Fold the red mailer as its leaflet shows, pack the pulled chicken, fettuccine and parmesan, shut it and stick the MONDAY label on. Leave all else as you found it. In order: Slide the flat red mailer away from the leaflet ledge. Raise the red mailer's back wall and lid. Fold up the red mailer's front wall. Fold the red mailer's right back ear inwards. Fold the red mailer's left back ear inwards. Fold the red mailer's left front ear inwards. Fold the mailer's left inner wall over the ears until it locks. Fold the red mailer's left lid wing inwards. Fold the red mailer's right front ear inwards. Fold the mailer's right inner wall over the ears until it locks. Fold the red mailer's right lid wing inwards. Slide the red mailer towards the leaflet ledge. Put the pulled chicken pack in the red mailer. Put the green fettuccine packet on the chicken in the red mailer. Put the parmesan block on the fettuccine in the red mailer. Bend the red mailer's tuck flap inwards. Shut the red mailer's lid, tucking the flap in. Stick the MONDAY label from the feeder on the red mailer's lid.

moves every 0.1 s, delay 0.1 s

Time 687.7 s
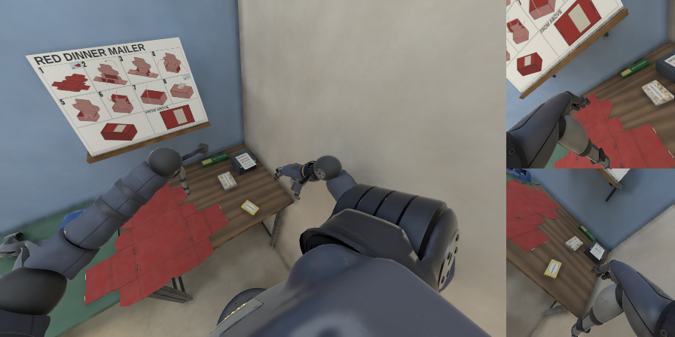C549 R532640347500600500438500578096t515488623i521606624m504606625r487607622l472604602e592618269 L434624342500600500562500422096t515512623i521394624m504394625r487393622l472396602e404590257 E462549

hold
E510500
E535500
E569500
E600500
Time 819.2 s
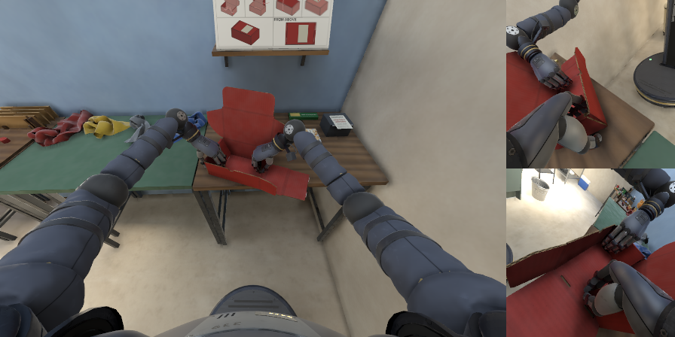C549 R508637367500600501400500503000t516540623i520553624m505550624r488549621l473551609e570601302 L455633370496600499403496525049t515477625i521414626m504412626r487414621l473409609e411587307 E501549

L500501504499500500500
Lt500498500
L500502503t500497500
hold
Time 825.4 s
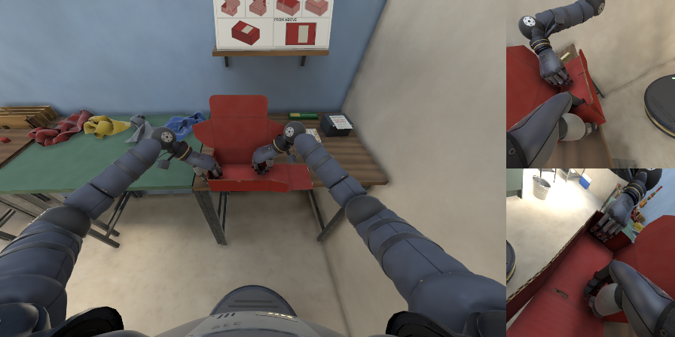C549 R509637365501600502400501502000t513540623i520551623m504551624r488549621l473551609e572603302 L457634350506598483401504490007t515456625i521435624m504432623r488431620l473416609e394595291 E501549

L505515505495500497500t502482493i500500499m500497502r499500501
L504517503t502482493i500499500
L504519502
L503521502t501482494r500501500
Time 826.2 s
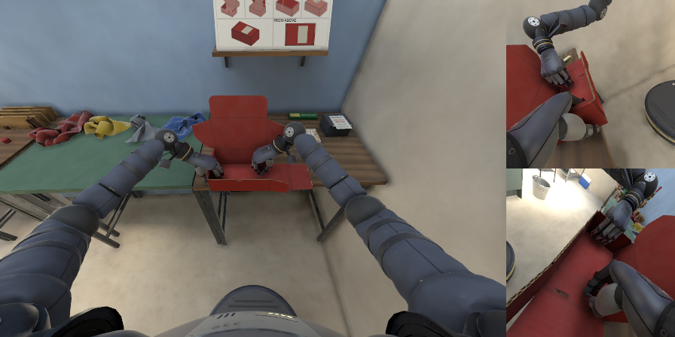C549 R508637365501600502400501502000t513540622i520551623m504551624r488549621l473551609e571603302 L458636352508598485401507492013t517460626i521434624m504429625r487432621l472415610e395597292 E501549

hold
R499513500 Lt499482494
hold
hold
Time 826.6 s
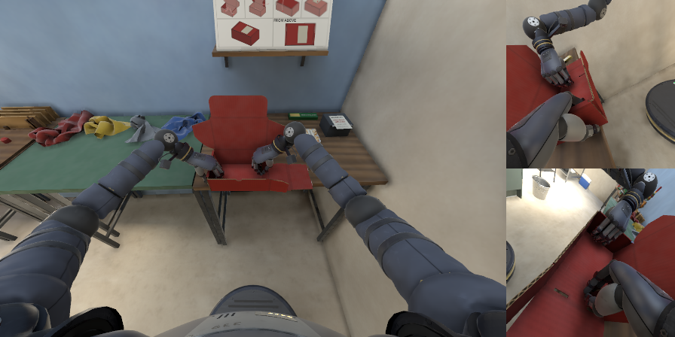C549 R508637365501600502400501502000t513540622i520551623m504551624r488549621l473551609e571603302 L458636352508599485401507492014t517460626i521433624m504429625r487433621l472414610e395597292 E501549

Lt499490496i500498501m500499500r500498500l500501500
Lt498507498i500496501m500498500r500496500l500506500
Lt498517498i500495501r500494500l501507500
Lt498518499i500496501l501505500
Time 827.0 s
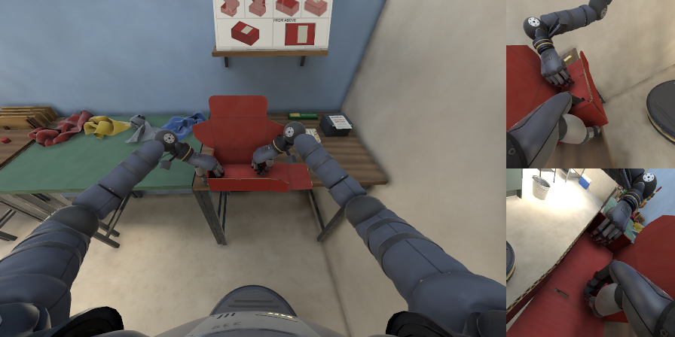C549 R508637365501600502400501502000t513540622i520551623m504551624r488549621l473551609e571603302 L458637352509599486401508491024t516468625i521429625m504428625r487429621l471420610e395597291 E501549

Ll501503500
Lt499505500l501504499
Lt500501500
Ll502503499
L499516498491500502500
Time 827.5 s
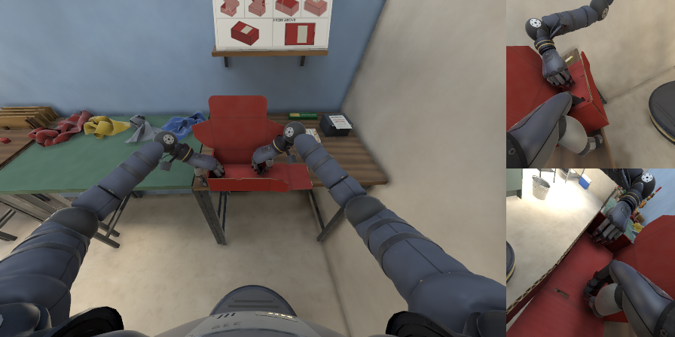C549 R508637365501600502400501502000t513540622i520551623m504551624r488549621l473551609e571603302 L458637352510599487401509490037t515480624i521427626m504427625r487426621l472426609e395597291 E501549

L499511498492500503500
L499503499494500505500
L500493499497500505500
L501478501501499505500l501499500
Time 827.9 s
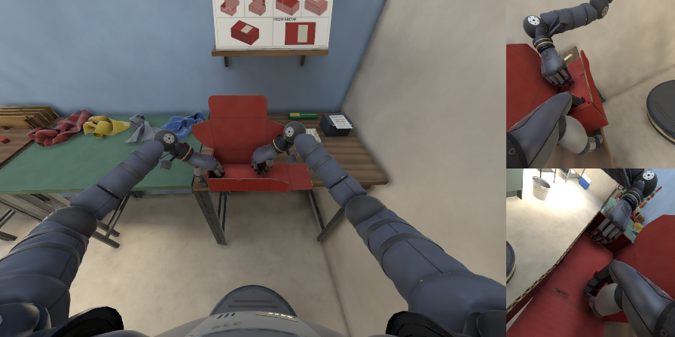C549 R508637364501600501400501502000t513540622i520551623m505551624r488549621l473551609e571603301 L458635350506599485401504489037t515480624i521427626m504427625r487426621l473427608e394596290 E501549

L501463504505497504500l500498501e491482504
L500453506508496504500l499498501e488478504
L496451508509495503500
L482460512507493502500
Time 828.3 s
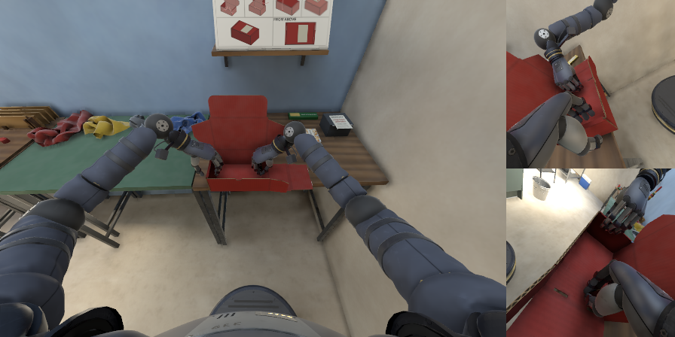C549 R508637364501600501400501502000t513540622i520551623m505551624r488549621l473551609e571603301 L458616352501600497401500484037t515480624i521427626m504427625r487426621l472425609e390588292 E501549

L465473516504490501500
L453483519501489501500
L450487521500489500500
L455489527500489500500
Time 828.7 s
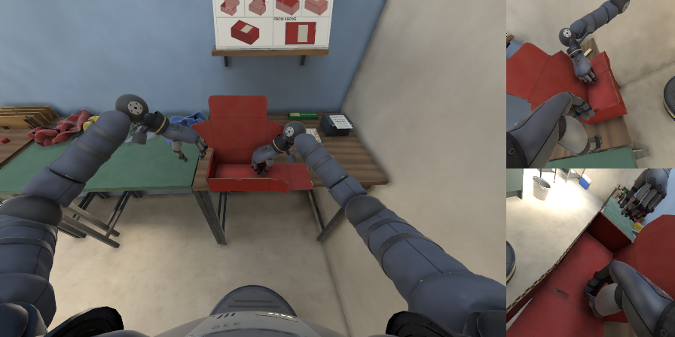C549 R508637364501600501400501502000t513540622i520551623m505551624r488549621l473551609e571603301 L441607359500600501405500469037t515480624i521427626m504427625r487426621l472425609e384582288 E501549

L464492533500488500500
L478496544499486500500
L491498552500485500500
L501500550500486500500
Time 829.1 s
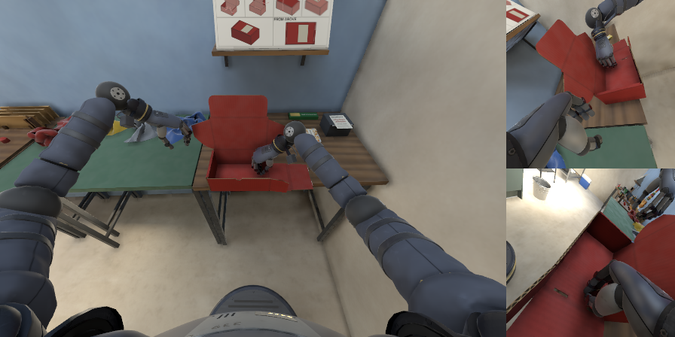C549 R508637364501600501400501502000t513540622i520551623m505551624r488549621l473551609e571603301 L430603376500600500413500451037t515480624i521427626m504428625r487426621l472425609e388579295 E501549

L508501541500487501500m500499501
L518501522500489501500
L526501504501491501500e502501501
L520500488501492500500
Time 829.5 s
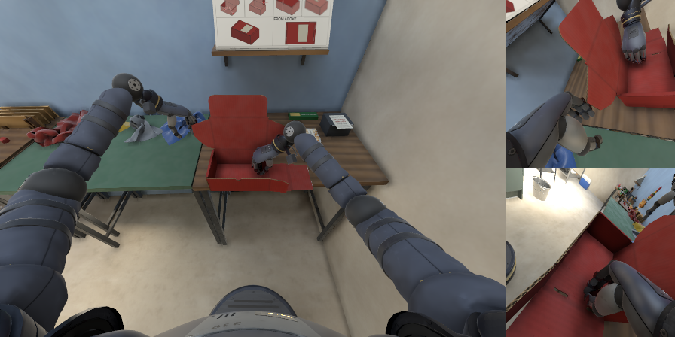C549 R508637364501600501400501502000t514540622i520551623m505551624r488549621l473551609e571603301 L436603386500600500422500437038t515480624i521427626m504426626r487426621l472425609e395577301 E501549

L510500477500493500500
L503500472500494500500
L503500471500494499500
L506501471502491498500
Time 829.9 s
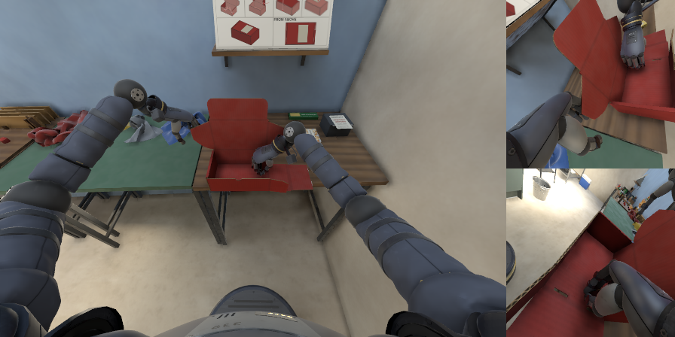C549 R508637364501600501400501502000t513540622i520551623m505551624r488549621l473551609e571603301 L439602374500600501429500430038t515480624i521427626m504427626r487426621l472425609e387580293 E501549

L510502472504487496500
L515504474507485494500
L518505477510484493500
L521506481513484492500i501500500
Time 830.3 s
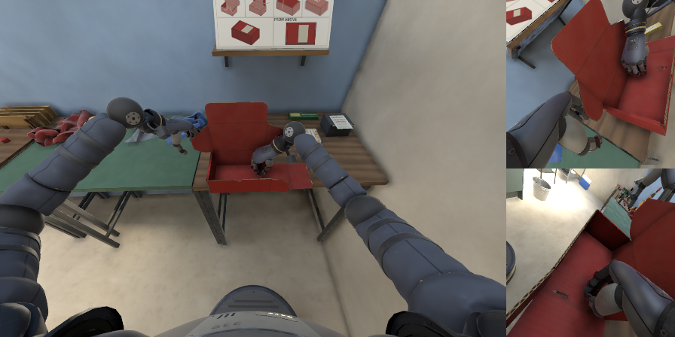C549 R508637364501600501400501502000t513540622i520551623m505552624r488549621l473551609e571603301 L445603363506599512446513417038t515480624i520427626m504427626r487426621l472425609e378583281 E501549

L524507484515484491500
L528506489515486492500
L530504495514487493500
L531502502513488495500i501500499
